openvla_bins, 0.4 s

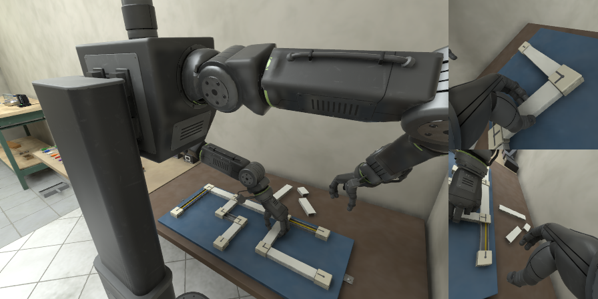R 350 153 680, 5 91 42, -23 -39 89, 50, tips 13 8 104, 20 71 105, 5 71 106, -8 34 56, -18 33 50. L 167 266 750, 5 90 43, -79 -23 57, 23, tips 13 -20 104, 20 -56 105, 6 -56 105, -8 -35 47, -18 -35 43. Base. Camera 580, -5 -91 -42

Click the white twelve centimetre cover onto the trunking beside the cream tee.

128 128 128 128 128 128 158 128 128 128 128 128 128 128 128 128 128 128 128 128 128 128 128 134 131 128 128 128 26 129 127 127 128 130 128 128 130 128 128 128 128 128 128 128 128 128 128
